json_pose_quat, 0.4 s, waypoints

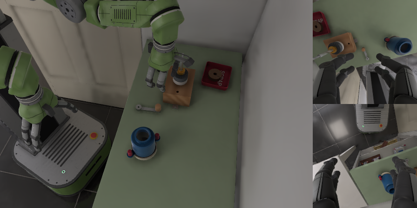R 374 -108 236, 0 0 -100, 0 100 0, 126, tips 18 -74 147, 18 74 147, -18 74 147, -18 -74 147. L 556 204 236, -1 1 -100, 4 -100 -1, 52, tips 19 34 146, 18 -34 146, -18 -34 146, -18 34 147. Base. Camera 824 -256 918, -29 45 -84, 85 53 0
{"right": {"position": [0.374, -0.108, 0.236], "rotation": [0.001, 0.000, 1.000, 0.000], "gripper": 0.126, "thumb": [0.018, -0.074, 0.147], "index": [0.018, 0.074, 0.147], "middle": [-0.018, 0.074, 0.147], "ring": [-0.018, -0.074, 0.147]}, "left": {"position": [0.556, 0.204, 0.236], "rotation": [0.005, -1.000, -0.020, 0.003], "gripper": 0.052, "thumb": [0.019, 0.034, 0.146], "index": [0.018, -0.034, 0.146], "middle": [-0.018, -0.034, 0.146], "ring": [-0.018, 0.034, 0.147]}, "base": [0.000, 0.000, 0.000]}

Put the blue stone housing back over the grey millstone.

{"right": {"position": [0.374, -0.109, 0.236], "rotation": [0.002, 0.000, 1.000, 0.001]}, "left": {"position": [0.579, 0.054, 0.174], "rotation": [0.002, -0.991, -0.135, 0.000], "gripper": 0.053, "index": [0.018, -0.035, 0.146], "middle": [-0.018, -0.035, 0.146]}}
